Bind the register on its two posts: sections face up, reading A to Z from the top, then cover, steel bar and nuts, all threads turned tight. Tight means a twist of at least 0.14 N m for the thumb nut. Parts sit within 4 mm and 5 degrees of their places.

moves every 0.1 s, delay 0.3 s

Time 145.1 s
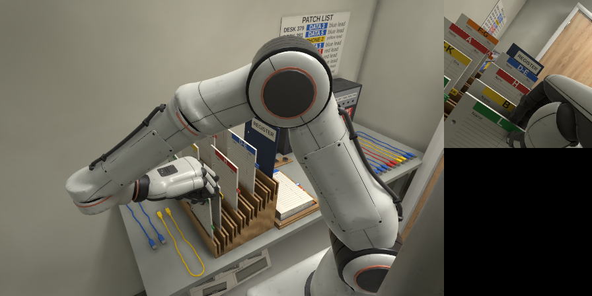C532 R485623386543586527574449544004t521552677i534578678m509578679r486557593l469555584e520528335

Rt503526490r500500496
Rr500501496l501501497
Rr500501496l500501497
hold
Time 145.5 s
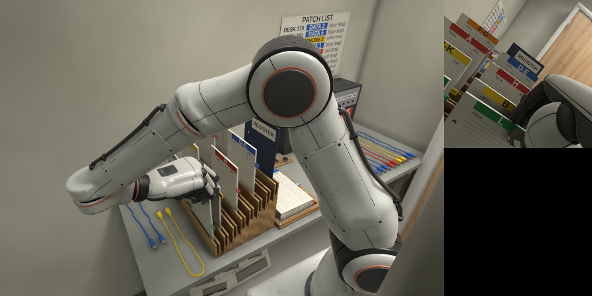C532 R485623386543586526574450544001t521555676i533577678m508577678r486557588l470557579e521527335

R502499500499500501500r499501496l500501497
R503494501497500505500
R505488502494500510500r500501497l500501498
R508480504490500517500
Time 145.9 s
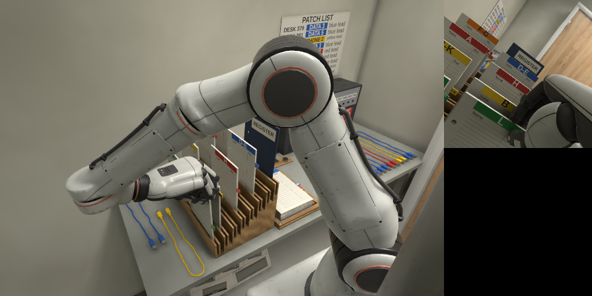C532 R485623386543587526574450544001t521555676i533577678m508577678r486558583l470558575e521527335

R510474505488500522500r500502499
R511470505488500523500
R510468504489500519500
R511458506492500514500
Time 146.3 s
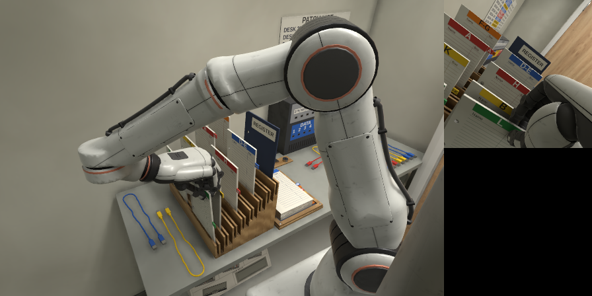C532 R486617386525596515582471549000t521555676i533576677m508576677r486559580l469559573e532522335

R515448508495500510500
R518440510496500508500t504527489m500490496r499501499
R519437510495501508500
R519437511495501509500
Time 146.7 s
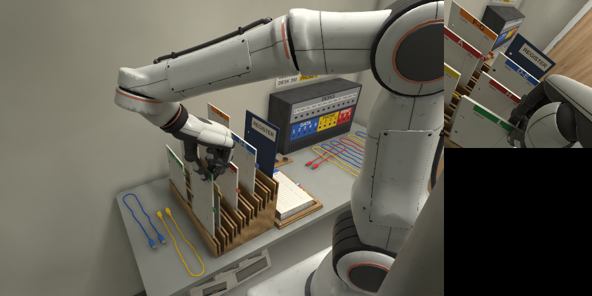C532 R489601388499600500586501552000t521555676i533575677m508575676r486560580l469559573e556516331

R520436513495500509500
R522439517497496505500
R523443523500493501500
R525448530502489498500
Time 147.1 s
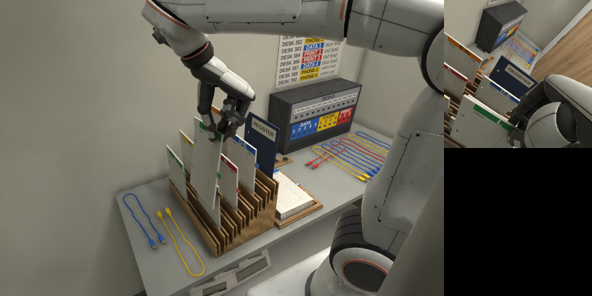C532 R496574392485598491585517551000t521555676i533575677m509575677r485561580l469559573e569515326

R527451536503486496500
R528454538505485495500
R529455539506485495500
R533459541506483495500
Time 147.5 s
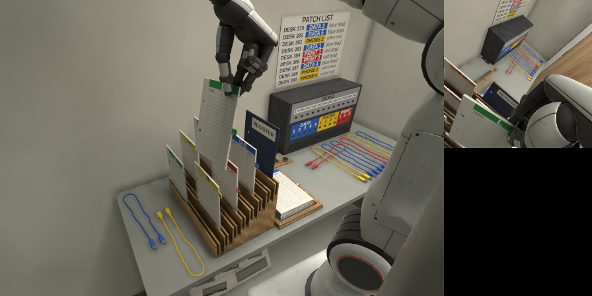C532 R508547406486598489575518564000t521555676i533575677m509575677r485561580l469559573e568515325

R536467543507482495500
R540480545508480495500
R543493545509479496500
R542510543509480497500
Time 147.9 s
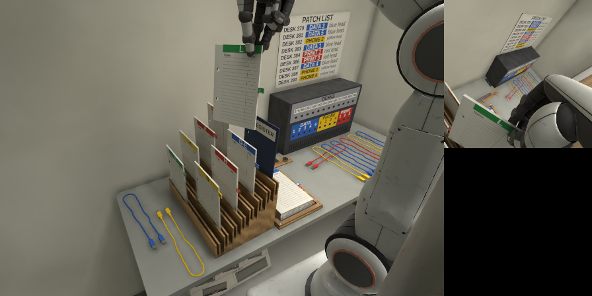C532 R520531421494600492560510580000t521555676i533575677m509575677r485561580l469559573e566515327

R538523539509480498500
R531537536507478498500t503528489m499491496
R525547534505476499500
R519557532503475499500
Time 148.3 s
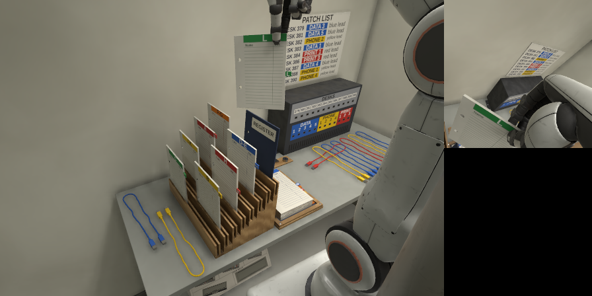C532 R538531441500600501532499595000t521555676i533575677m509575677r485561580l469559573e567515324

R513561529502474500500
R507563525500475500500
R504564523499476500500
R502566522498476500500
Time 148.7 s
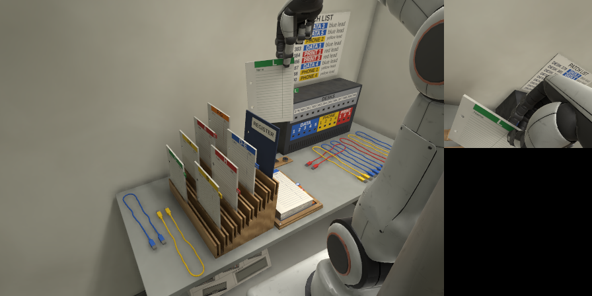C532 R547552456501600504494496600000t521555676i533575677m509575677r485561580l469559573e566516321

R501567522497475500500
R500565520497477500500
R500561518498479500500
R500553513498483500500
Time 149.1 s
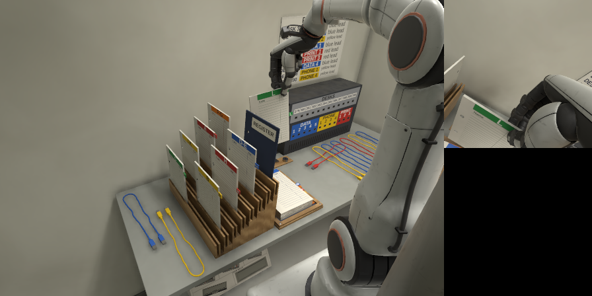C532 R548579466501600501458499591000t521555676i533575677m509575677r485561580l469559573e565515332

R499547509498488501500
R499536504499494501500
R500525500500498500500
R500513499
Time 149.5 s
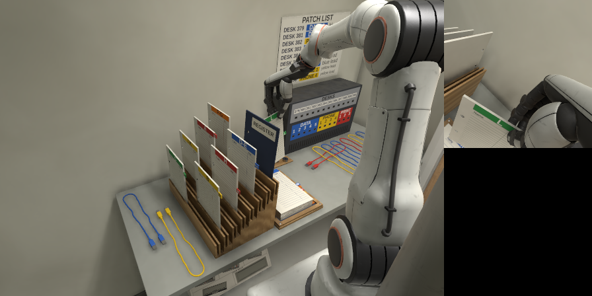C532 R548606474502600498432503573000t521555676i533575677m509575677r485561580l469559573e566519354

hold
hold
hold
R499501498t501516495i499494498m499495498
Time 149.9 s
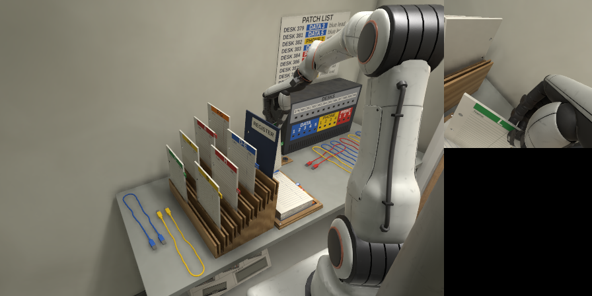C532 R548613474503600497431504572000t521555676i533575677m509576677r485561580l469559573e567520356

R500501498499500501500t500501500i500499500m500499500
R502503500495500505500t500499500i500501500m500501500
R504505502489501509500t500499500i500502500m500501500
R506509504483503514500t500499499m500502499
R508512505478504518500t500498500i500503500m500503500
R508514505477503520500t500497500m500503500
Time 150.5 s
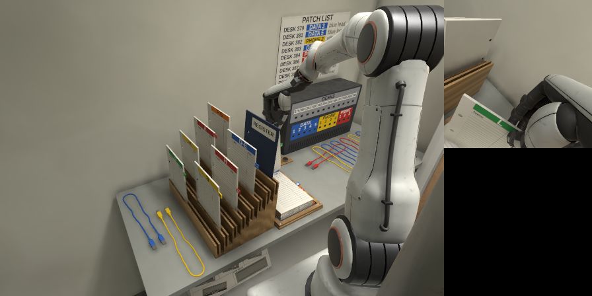C532 R548613474499600494431504572002t521553677i533576678m509576678r485561580l469559573e567521358

R508516504478503521500t500498500i500503500m500504500r500499502l500499502
R508518503478504521500t501500500
R508520502478504522500r500499502l500499502
R507523502478504523500r500500502
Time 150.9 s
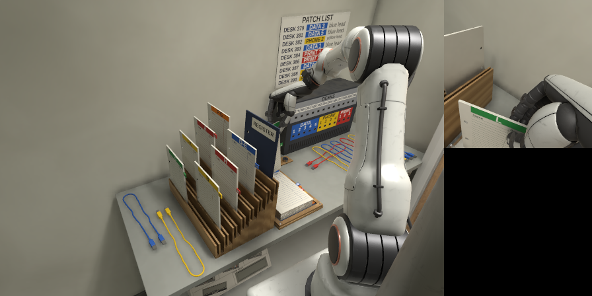C532 R549618475476591466432509573008t521551676i533580677m509580678r485561580l469559573e573531378

R507524501479504522500r500500501l501500501
R506525500479503522500
R506526499479503522500t500502501i501499501m500498501r500498511l502497509
R504522499483503518500t500504501i501497501m500496501l501497509
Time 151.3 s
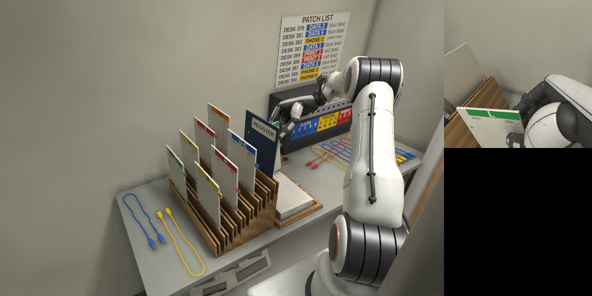C532 R551625475449563442432512573010t521551676i533581678m509583677r486559582l468558575e583550396

R503516498488502513500t500505500i500495500m500495500
R501508498493501507500t500507500i500493500m500494500
Rt500501500i500498500m500494500
Rt501511496i498495498m499496498r500500498l501500499
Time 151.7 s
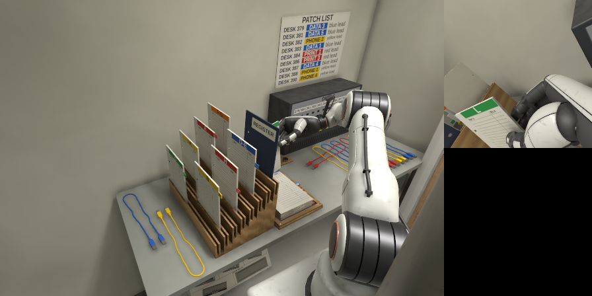C532 R553634475433526431431514571007t521552677i534581679m509581678r486557592l470555583e591573407

R500498498t502523491i497491495m499492494r500500496l501501496
R502494498498501498500t503531487i497487494m499489492r500500496
R506491497495502496500t503528488r500500496l501501496
R510493494489504490500i497485495m499487494r500500496l501501497
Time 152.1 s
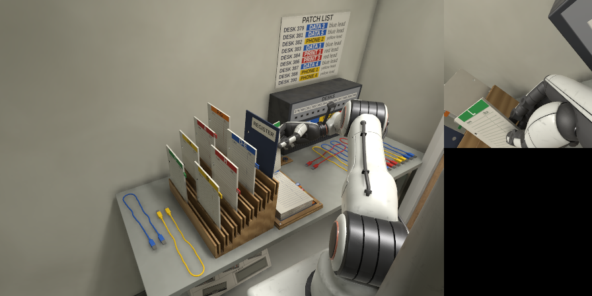C532 R553635475431517430431514571001t522554678i534577679m509576679r486558593l470555584e592578409

R514499490483505485500t503527489r500501496l501501497
R514502487480506482500r500501496l500501497
R513504486479506481500
R511505485479506481500r500501496l500501497
